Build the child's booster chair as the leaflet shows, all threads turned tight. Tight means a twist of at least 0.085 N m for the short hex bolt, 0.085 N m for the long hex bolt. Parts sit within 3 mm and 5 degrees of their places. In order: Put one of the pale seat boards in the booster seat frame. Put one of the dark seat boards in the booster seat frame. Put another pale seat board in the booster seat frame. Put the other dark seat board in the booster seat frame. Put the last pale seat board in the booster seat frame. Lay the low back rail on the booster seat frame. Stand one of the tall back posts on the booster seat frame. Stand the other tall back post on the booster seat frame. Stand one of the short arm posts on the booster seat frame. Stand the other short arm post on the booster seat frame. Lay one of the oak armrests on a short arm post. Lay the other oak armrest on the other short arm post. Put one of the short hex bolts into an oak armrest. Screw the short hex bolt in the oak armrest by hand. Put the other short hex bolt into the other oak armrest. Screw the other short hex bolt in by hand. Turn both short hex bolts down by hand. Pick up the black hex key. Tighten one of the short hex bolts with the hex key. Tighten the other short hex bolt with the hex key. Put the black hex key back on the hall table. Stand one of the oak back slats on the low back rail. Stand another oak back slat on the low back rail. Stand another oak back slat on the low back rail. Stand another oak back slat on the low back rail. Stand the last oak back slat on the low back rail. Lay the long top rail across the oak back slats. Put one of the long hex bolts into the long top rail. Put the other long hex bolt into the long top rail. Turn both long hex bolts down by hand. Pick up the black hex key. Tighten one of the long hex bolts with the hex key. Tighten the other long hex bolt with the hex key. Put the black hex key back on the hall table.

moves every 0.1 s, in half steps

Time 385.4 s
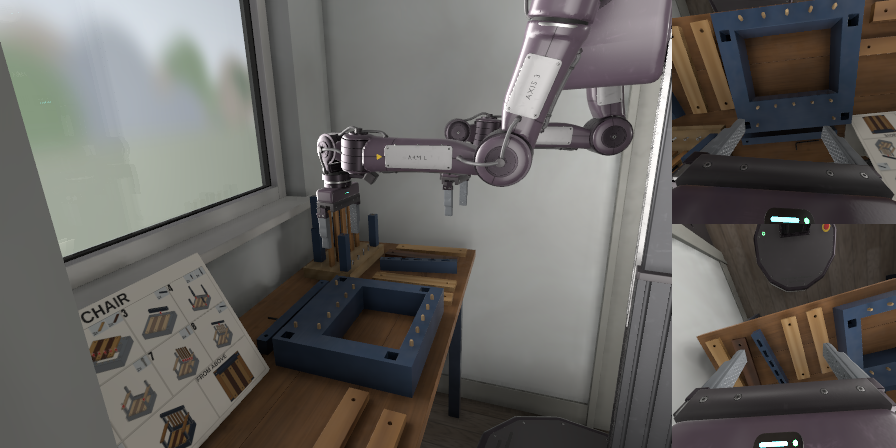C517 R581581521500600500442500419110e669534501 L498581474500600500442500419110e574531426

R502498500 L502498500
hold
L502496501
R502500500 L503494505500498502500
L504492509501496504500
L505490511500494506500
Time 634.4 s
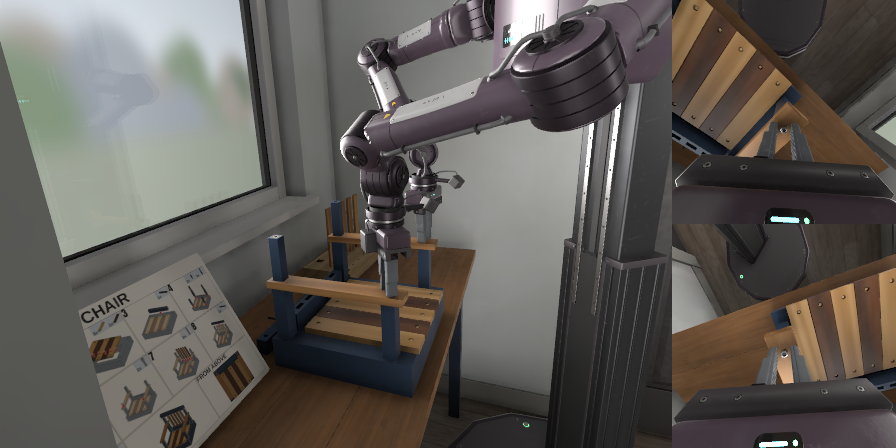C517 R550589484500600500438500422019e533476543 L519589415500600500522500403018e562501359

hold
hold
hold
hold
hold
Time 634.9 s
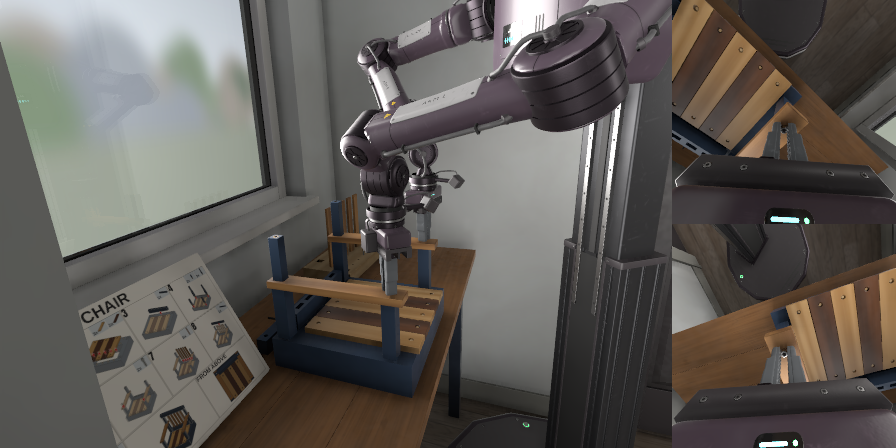C517 R550589484500600500438500422009e533476543 L519589415500600500522500403009e562501359

R502500500500502500500 L502500500500502502500
R502500500500518500500 L502500500500518502500
R502500500500540500500 L502500500500540500500
R502500500500568500500 L502498500500568500500
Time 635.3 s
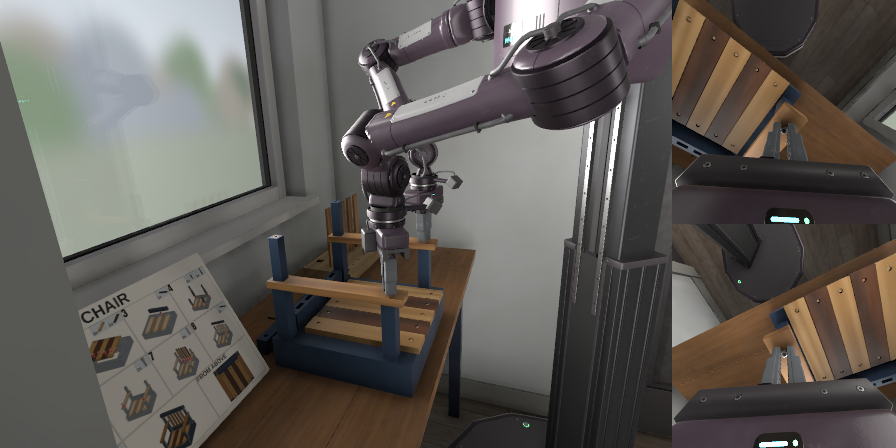C517 R550589484501600500427500432009e534477544 L519589415500600500507500400009e562500359

R502500500500592500500 L502498500500592500500e481474499
R502500500500602500500 L502498500500602500500
R502500500500604500500 L502498500500604500500
R502500500500606500500 L502498500500604500500
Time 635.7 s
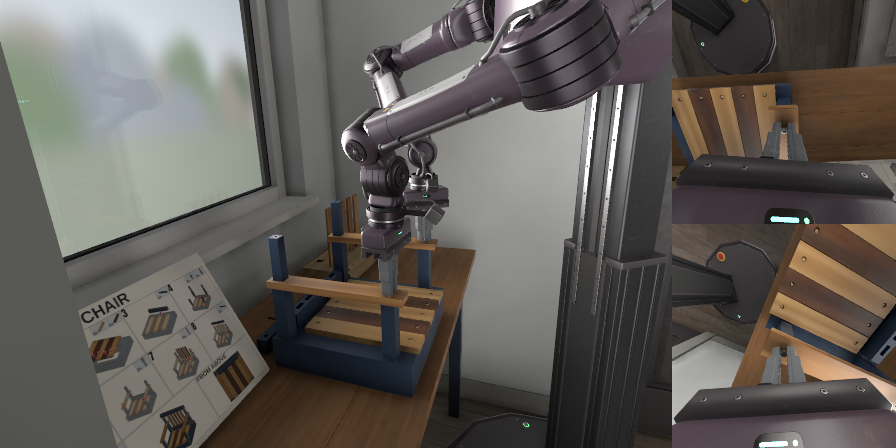C517 R550589484501600500400501500009e538481548 L519589415500600500437500422009e558495358

R502500500500606502500e512514507 L502498500500604500500
R502500500500604500500 L502498500500604502500
R501500498500604500500 L502498500500604500500e483470504
R502500500500606500500 L502498500500604500500
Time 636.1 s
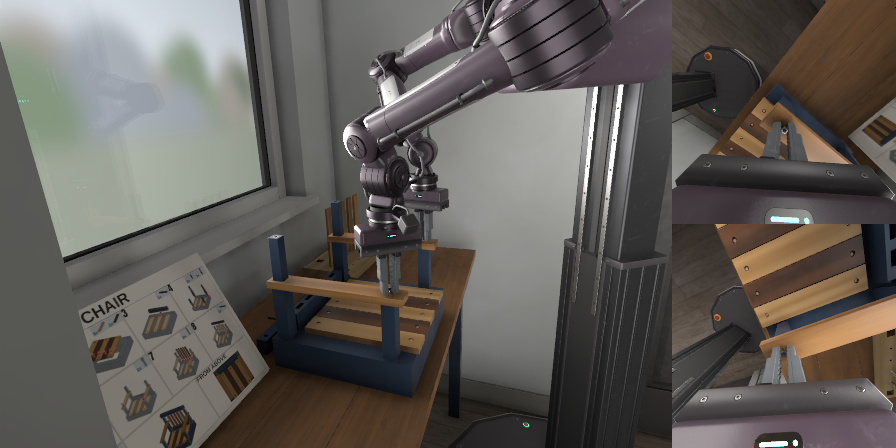C517 R550589484500600499431501572009e541484550 L519589415500600500400500491009e555489359

R502500500500606500500 L502498500500606500500
R502500500500606500500 L502498500500606500500
R502500500500604500500 L502498500500604500500e482472511
R502500500500604500500e508510500 L504498499500604500500
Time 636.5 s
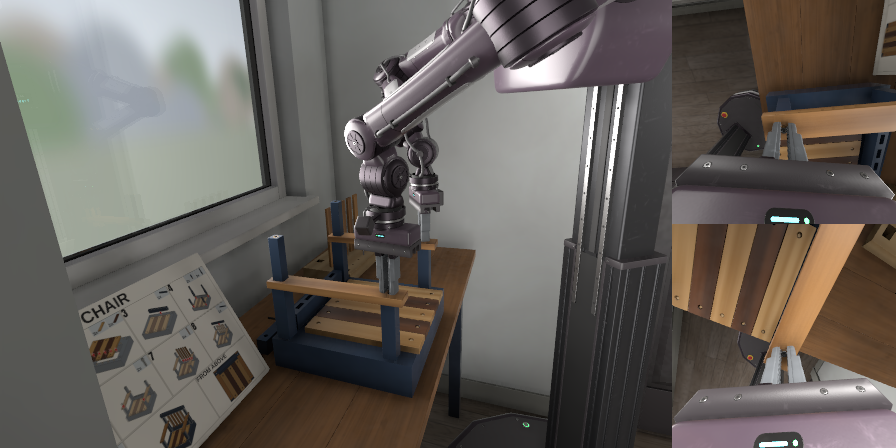C517 R550589484500600499495501600009e545487552 L518589415500600500418500558009e551483360

R502500500502606500500 L504498499500606500500
R502500500502606500500 L502498500500604500500
R502498500500604502500 L502498500502604500500e483466515
R502498500500604502500 L502498500502606500500
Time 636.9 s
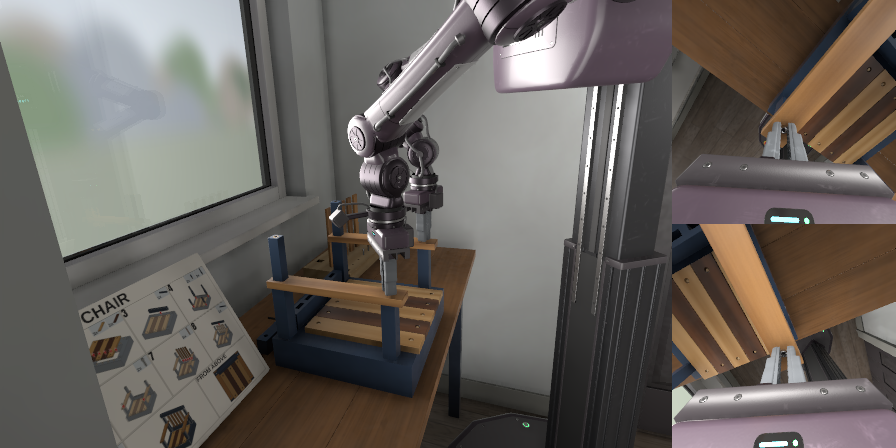C517 R550589484500600500575500566009e548490553 L518589415500600500495500600009e548476363

R502498500500606500500 L502498500500604500500
R502498500500606500500e506510500 L502498500500604500500e493482514
R501498498500606500500 L504498499500604500500e497494505
R501498498500604500500 L504498499500604502500e499496502
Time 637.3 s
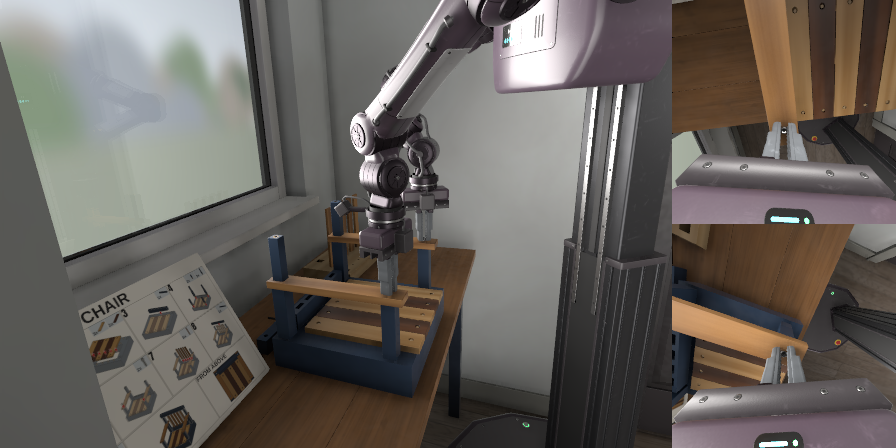C517 R550589484500600500600500491009e550493554 L519589416500600500568500573009e546472365

R503498497500604500500 L501498498500604500500e499496502
R504498499500606500500 L501498498500606500500e499500502
R502498500500604500500 L502498500500606500500e500500502
R502498500500588500500 L502498500500604500500e500502502
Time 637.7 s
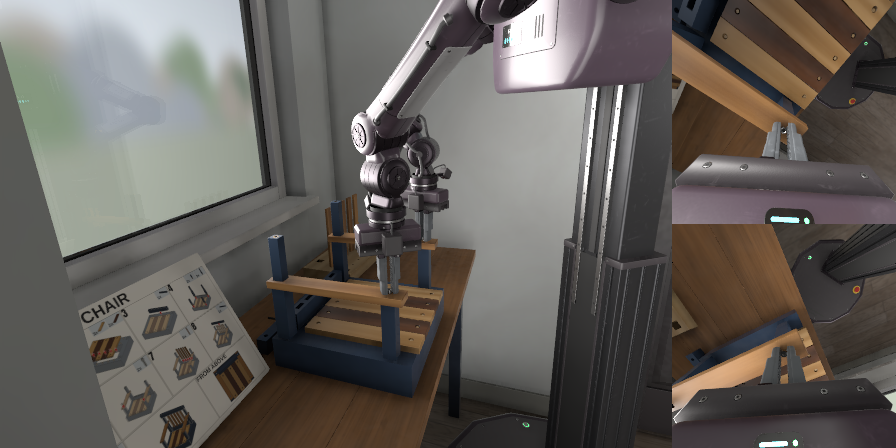C517 R550589484500600500563500422009e553495555 L519589416500600500600500501009e546471365

R503500497500564500500 L502498500500602500500
R501500498500536500500 L501498498500588500500
R502498500500514500500 L501498498500564500500
L502498500500536500500
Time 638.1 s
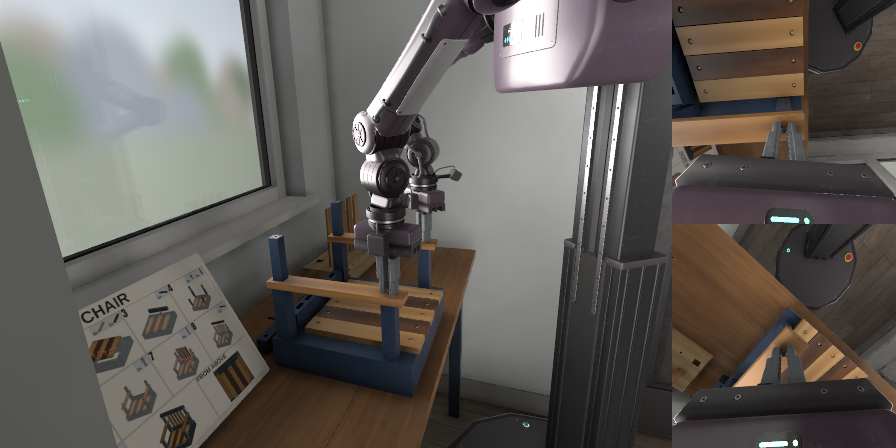C517 R550589484500600500535500406009e554496555 L518589415500600500580500440009e544468368

L504498499500514500500
hold
hold
R502498500500500502510 L501498498500498500510
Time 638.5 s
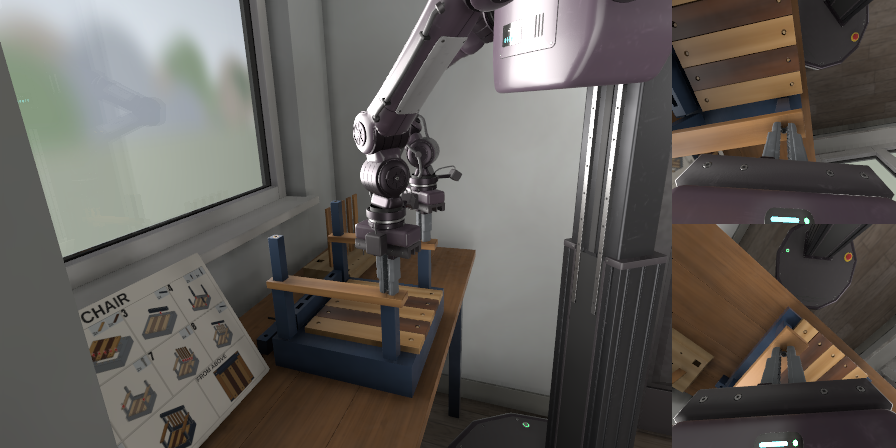C517 R550589484500600500535500406009e554496555 L519589416500600500576500435009e544468368

L502498500500498500509
hold
hold
hold
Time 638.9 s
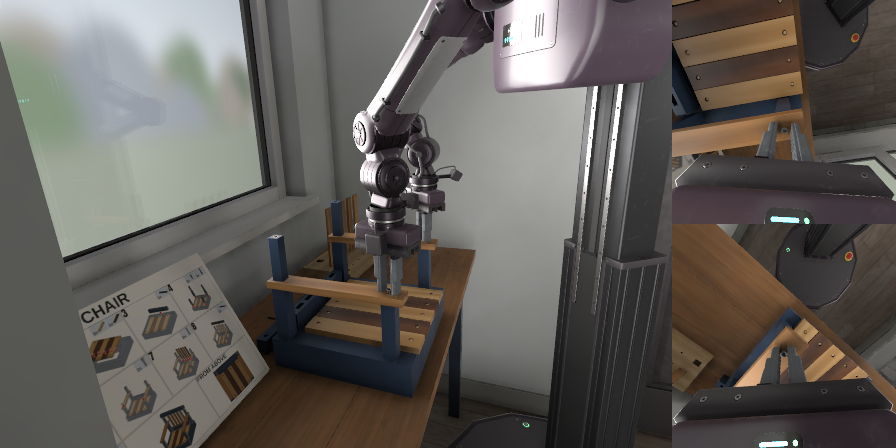C517 R550589484500600500535500406017e554496555 L518589416500600500577500436018e544468368

hold
R503498497500498500500
R503500497500490500500 L503498497500492500500
R502500500500480500500 L503500497500480500500
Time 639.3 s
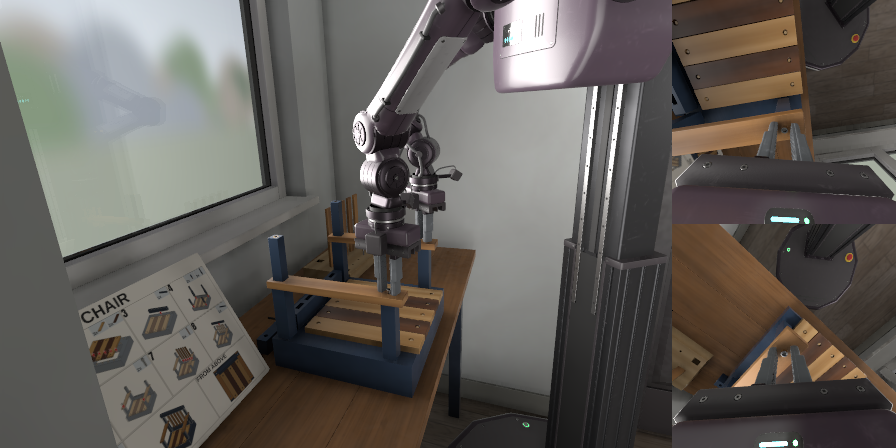C517 R550589484500600500536500407019e554496555 L518589416500600500577500437018e544468368

R502500500500466500500 L504500499500466500500
R502500500500454500500 L502500500500454500500
R504500499500432500500 L502500500500432502500
R502498500500410500500 L501498498500410502500
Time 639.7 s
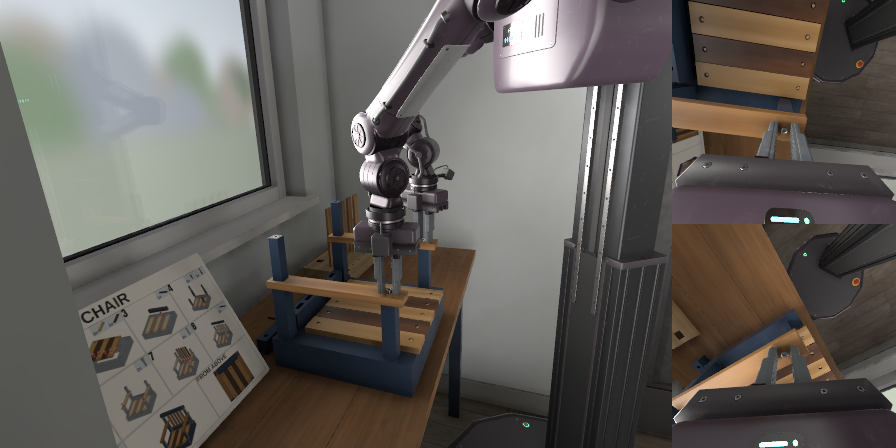C517 R550589484500600500569500428019e553495555 L518589416500600500596500471018e546471366

R501498498500400500500e482488492 L503498497500400500500
R503498497500396502500 L501500498500398500500
R501498498500396502500 L502500500500398500500
R502500500502398500500 L502498500500398500500
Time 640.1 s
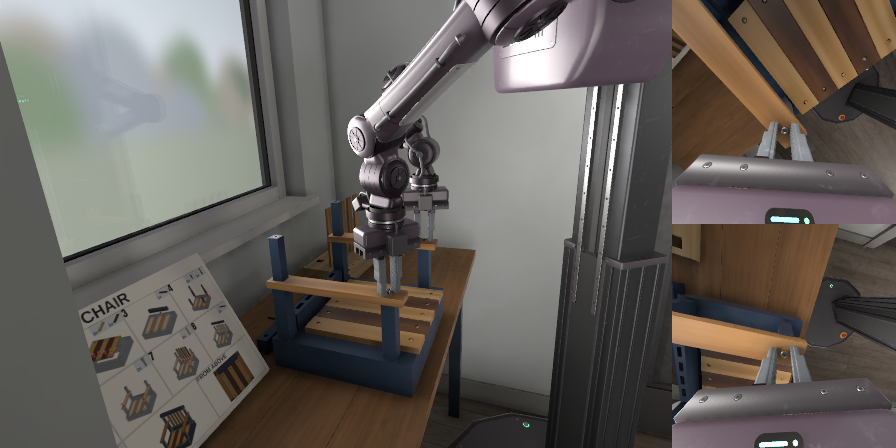C517 R550589484499600500600501498019e550493554 L518589415500600500589500546018e549478362

R502500500500398500500 L502498500500398500500
R504498499500396500500e484484496 L504500499500398500500
R504498499500396500500 L504500499500396500500
R502498500500398500500 L502498500500396500500
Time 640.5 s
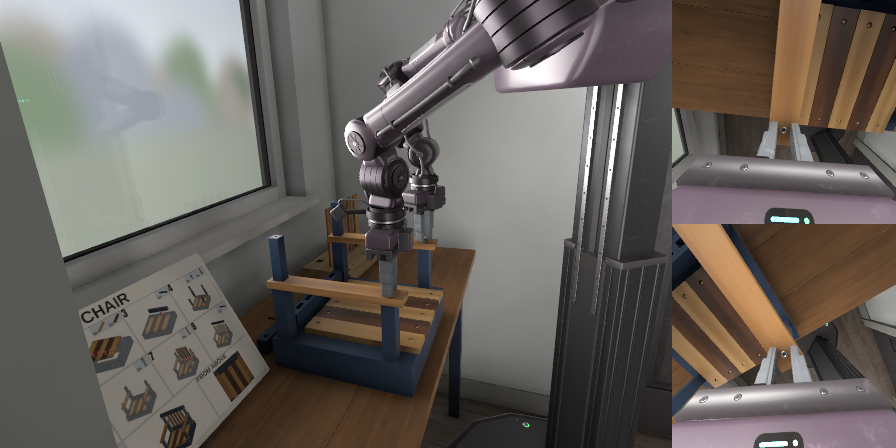C517 R550589484500600500572500570019e547490553 L519589416501600500529500596018e553485359

R502500500500398500500 L502498500498398500500
R502500500500396500500e482486492 L504500499498398500500
R502498500500396500500 L502500500500398500500
R502498500500396500500 L501498498500396502500
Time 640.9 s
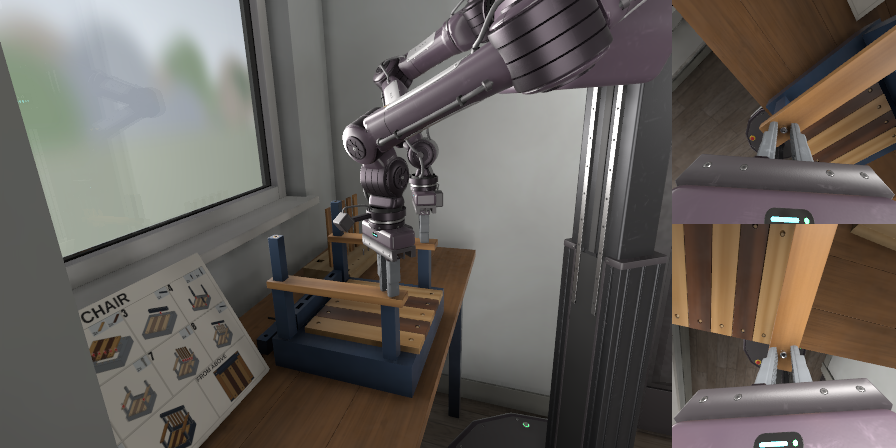C517 R550589484500600500501500600019e544487552 L519589416501600500453500588018e556492359

R503498497498396500500 L502498500500396502500
R501498498498398500500e483482490 L504500499500398500500e509518504
R502498500500398500500 L504500499500398500500
R502500500500398502500 L502498500500398500500
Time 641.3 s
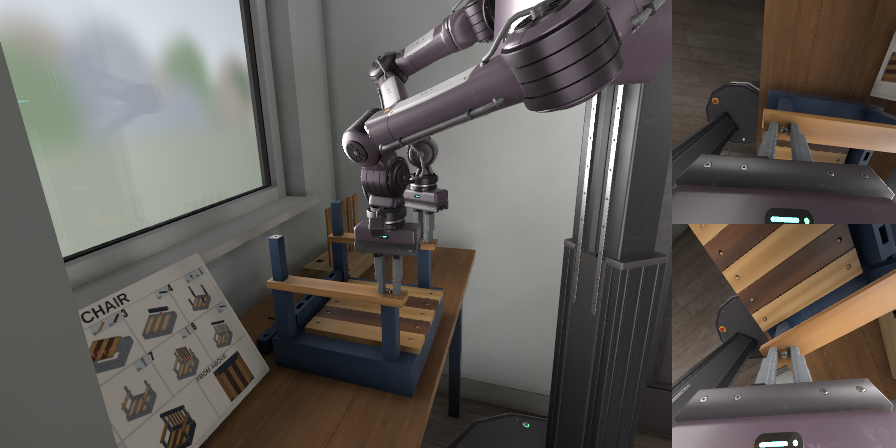C517 R550589484501600499430501571019e541484550 L519589416500600500404500528018e559496358

R502500501500396500500 L502498500500398500500
R502498500500396500500 L502498500500398500500e503510505
R502498500500398500500 L502500500500398500500e499502504
R504500499500398500500 L500498500500398500500e497498505
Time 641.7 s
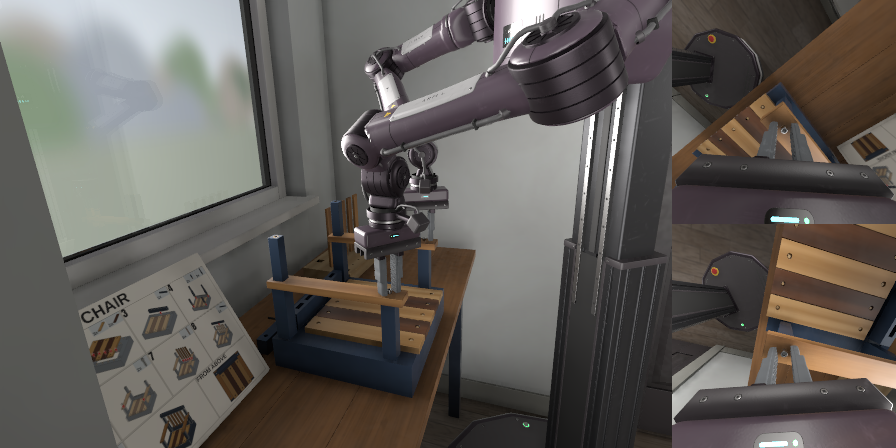C517 R550589484501600500400501509019e538481547 L519589415500600500408500461018e561499359

R502500500500396500500 L502498500500396500500e499500504
R502498500500398500500 L502498500500396500500e496496501
R502498500500416500500 L504500499500398500500
R502498500500438500500e486484485 L502498500500400500500e498498500
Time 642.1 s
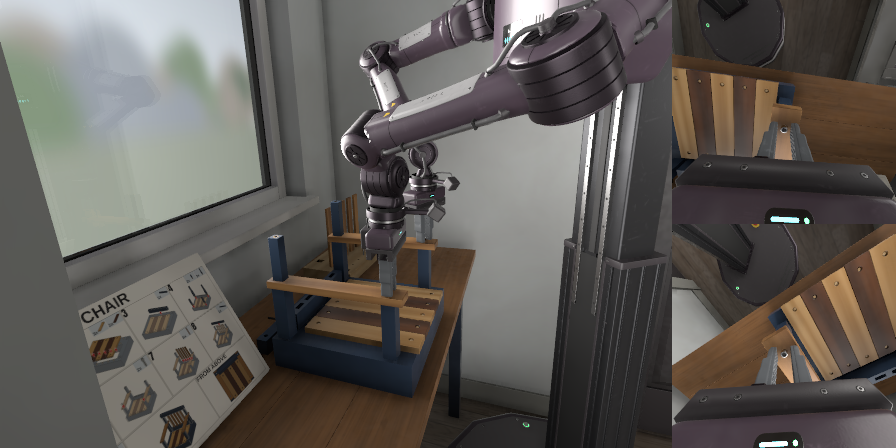C517 R550589484500600500426500433019e534477544 L518589415500600500472500404018e561500359

R502498500500464500500 L504498499500414500500
R502498500500486500500 L502498500500436500500
L504500499500464500500
L504500499500488500500
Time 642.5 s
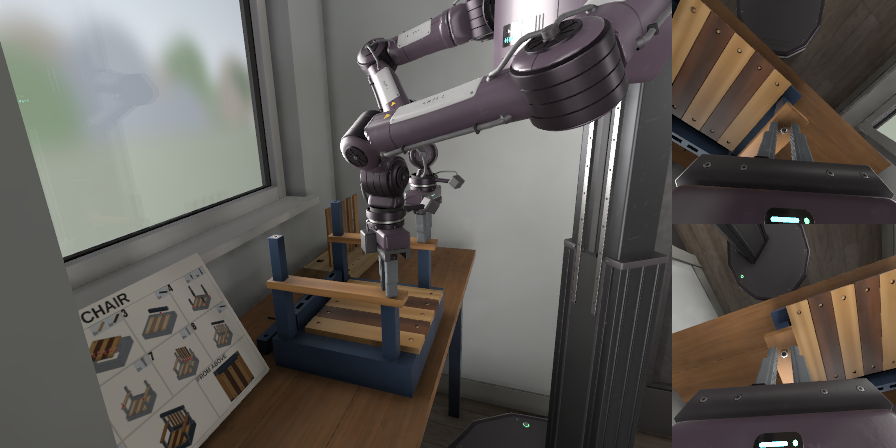C517 R550589484501600500439501421019e533476543 L519589415500600500520500402018e562501359

R502500500 L502498500
hold
R502500500500500500481 L502498500500500500482
hold
hold
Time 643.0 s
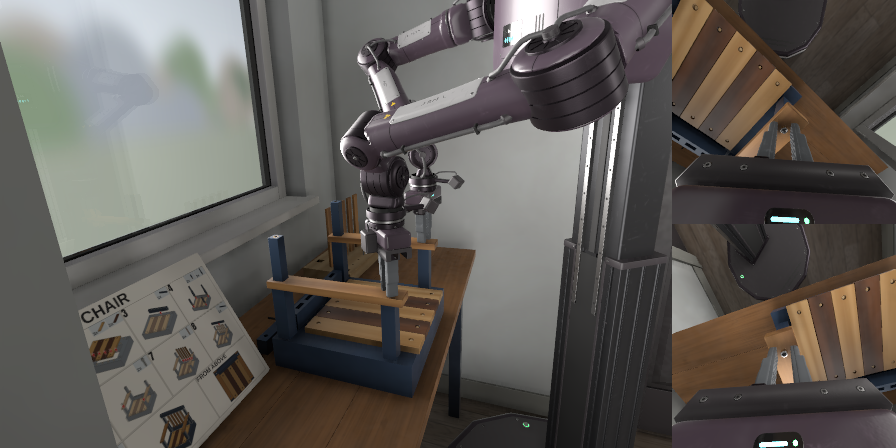C517 R550589484501600500438501421019e533476543 L519589415500600500522500403018e562501359

hold
hold
hold
R504498499500502500500 L502498500500502502500
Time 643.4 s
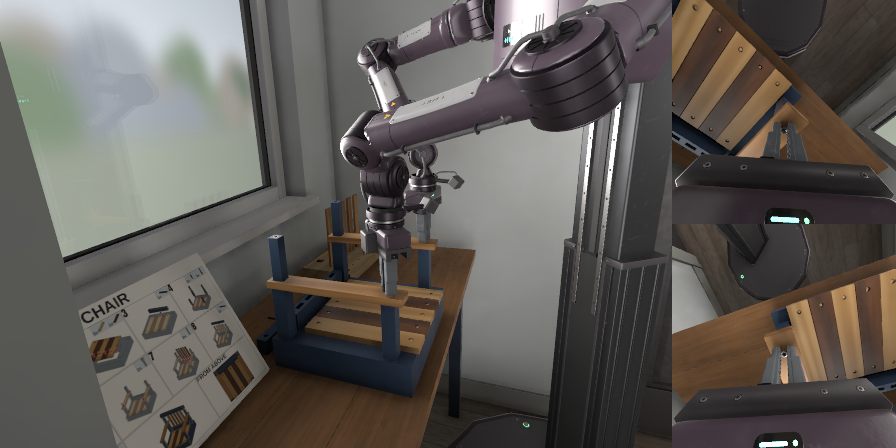C517 R550589484501600500438501421009e533476543 L519589415500600500522500403008e562501359

R504498499500518500500 L502498500500518502500
R501498498500542502500 L502498500500542500500e489486499
R501498498500568500500 L502498500500568500500
R502498500500592500500 L502498500500590500500
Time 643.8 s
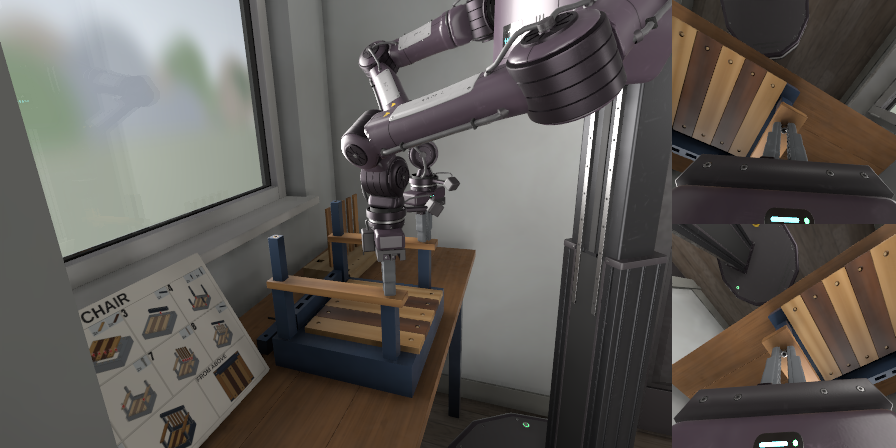C517 R550589484501600500417501444009e535478544 L519589416500600500491500400008e560499359

R502498500500602500500 L502498500500602500500
R502498500500604500500 L502498500500604500500e482472501
R502498500500604502500 L502498500500604500500
R502498500500606502500 L502498500500606500500
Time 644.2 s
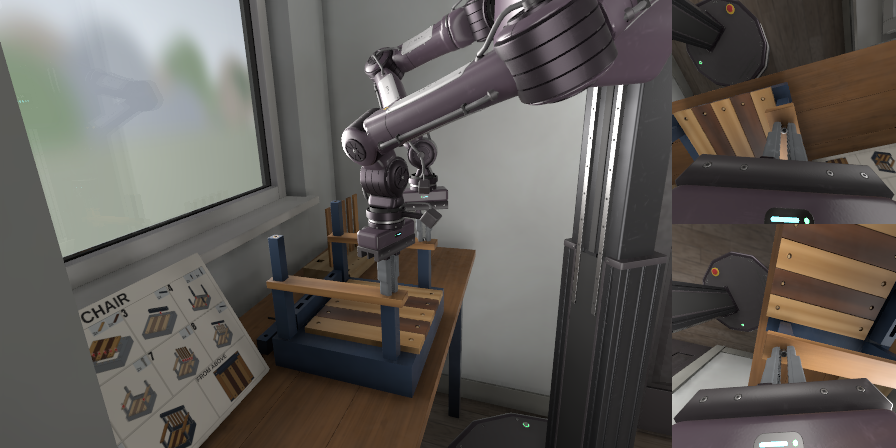C517 R550589484501600500400501510009e539482548 L518589415500600500430500429008e557493359

R502498500500606500500e512512507 L504498499500604500500
R502498500500606500500 L504498499500604502500
R501498498500604500500 L502498500500606500500e483468504
R501498498500604500500 L502498500500604500500
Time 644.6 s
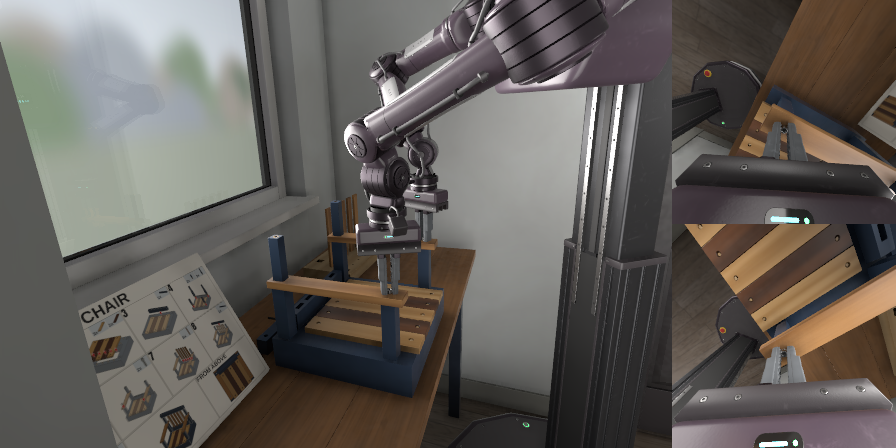C517 R550589484500600500446501584009e542485551 L519589415500600500401500511008e554487359

R502498500500606500500 L502498500500604500500
R502498500500606500500 L502498500500606500500
R502498500500606500500 L502498500500604500500
R501500498500606500500e509510502 L502498500500604500500e483466513
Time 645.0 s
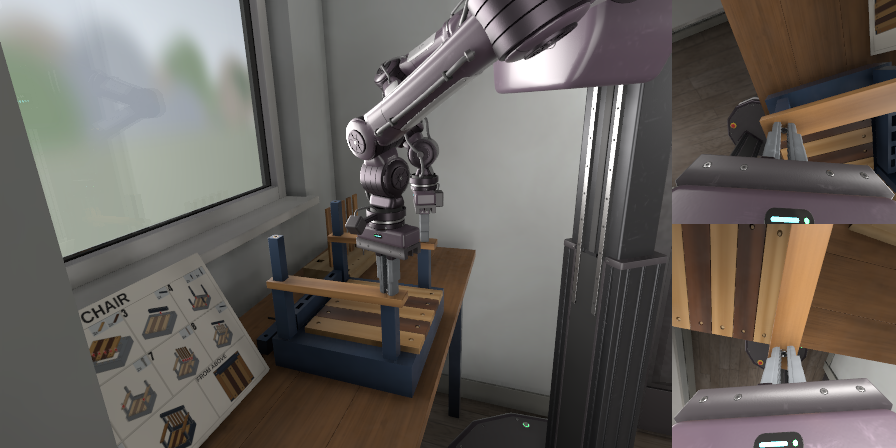C517 R550589484500600500524500597009e546488553 L519589416500600500439500579008e550482361

R501500498500604500500 L501498498500604500500
R502498500500606500500 L501498498500604500500
R502498500500606502500 L502498500500606500500
R502498500500606502500 L504498499500606500500
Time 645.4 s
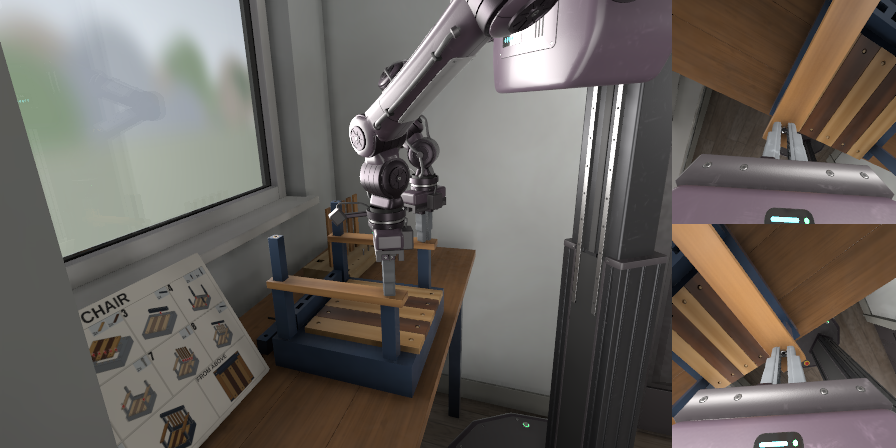C517 R550589484500600500587500550009e549491553 L518589416500600500515500599008e547474364

R502498500500606500500e506510500 L504498499500604500500e491480513
R500498500500606500500 L501498498500604500500e497496505
R502498500500604500500 L501498498500604500500e502500500
R502498500502604501500 L502498500500604500500e499496502
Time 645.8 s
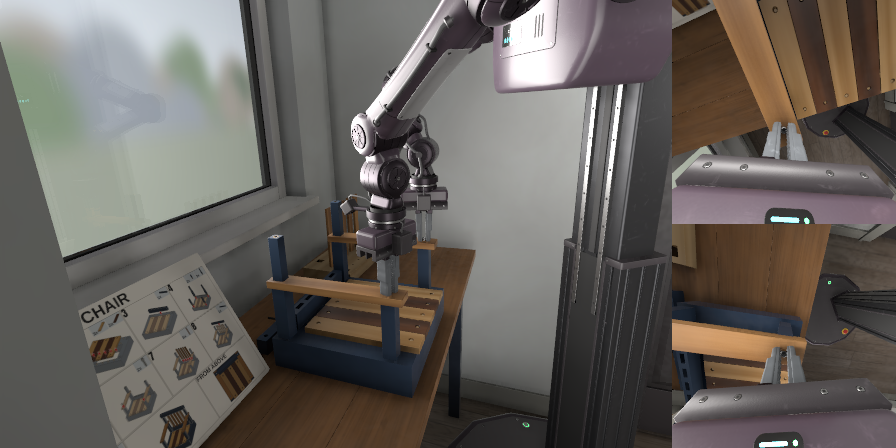C517 R550589484500600500596500471009e551493554 L518589416500600500582500558008e546472365

R502498500502606500500 L502498500500604500500e499498502
R502498500500604500500 L502496500500604500500e500500502
R502498500500588502500 L502498500500606500500e499496504
R504498499502564500500 L502498500500604500500
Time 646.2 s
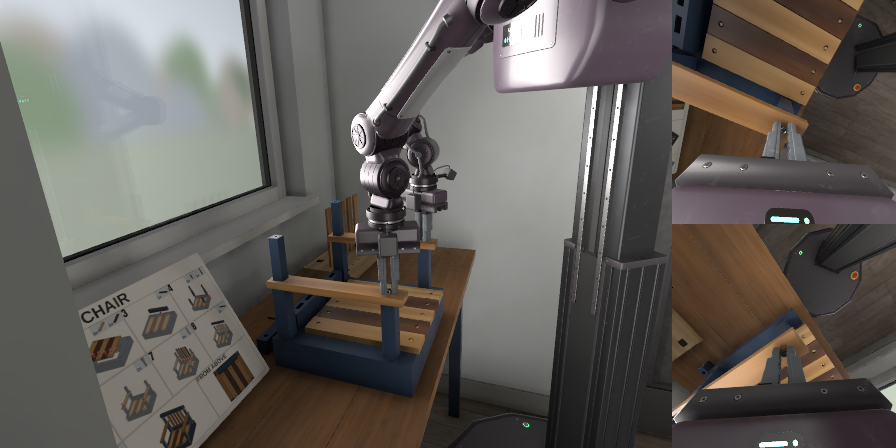C517 R550589484500600500556500417009e554495555 L519589415500600500600500492008e546471366

R504498499500536500500 L502498500500586500500
R502498500500514500500 L502498500500564500500
L502498500500538500500
R502498500
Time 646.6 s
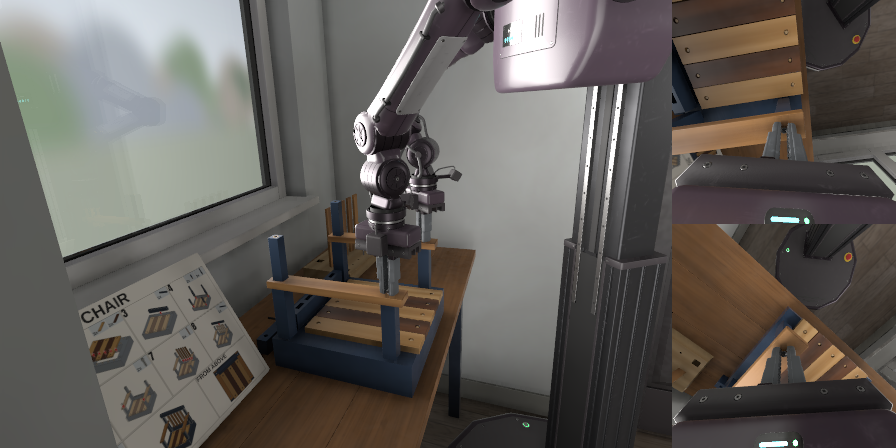C517 R550589484500600500535500406009e554496555 L518589416500600500577500436008e544467369

hold
hold
R504498499500500502510 L504498499500500500510
hold
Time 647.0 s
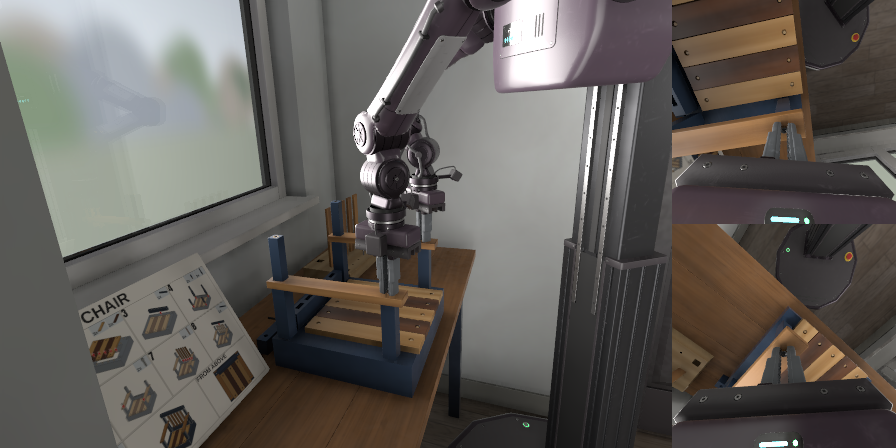C517 R550589484500600500535500406009e554496555 L518589416500600500577500436008e544467369

hold
R502498500
hold
L501498498
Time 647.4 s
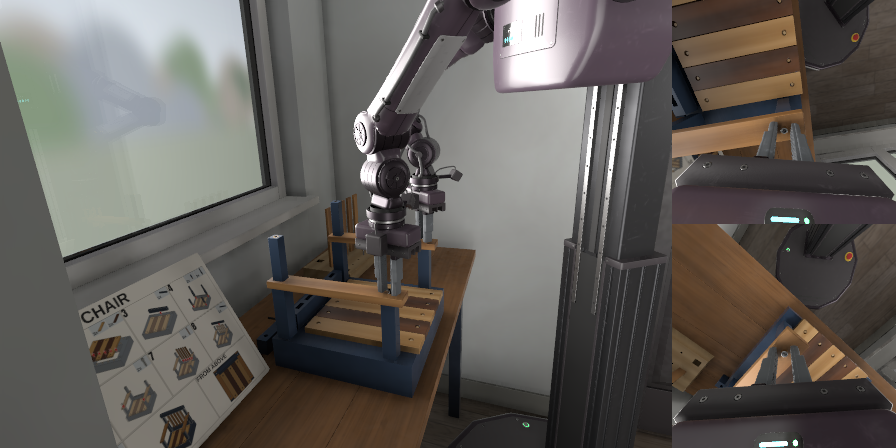C517 R550589484500600500535500406019e554496555 L519589416500600500577500436018e544467369

R501500498500496500500 L501498498500496500500
R501500498500484500500 L501500498500486500500
R502500500500472500500 L504500499500474500500
R502500500500460500500 L504500499500460500500
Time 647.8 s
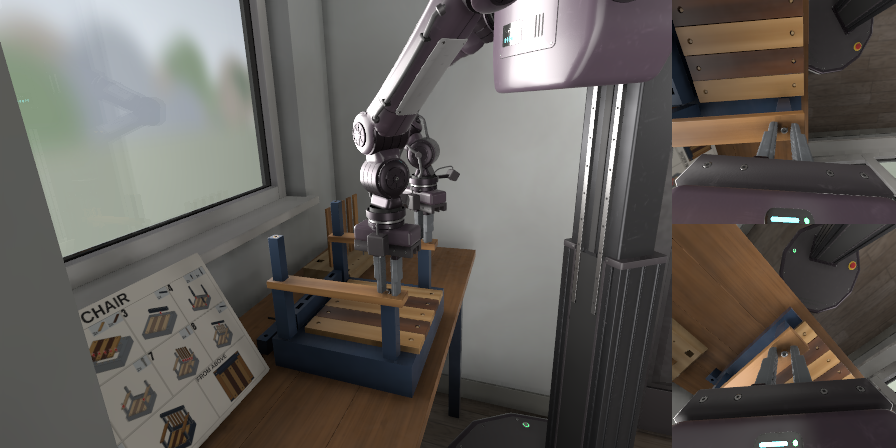C517 R550589484500600500546500411019e554496555 L518589416500600500583500444018e544468368

R502498500502444500500 L504500499500444500500
R504498499502422500500 L501498498500422502500
R501500498500404500500 L501498498500404502500
R501500498500398500500e483486496 L501500498500398500500
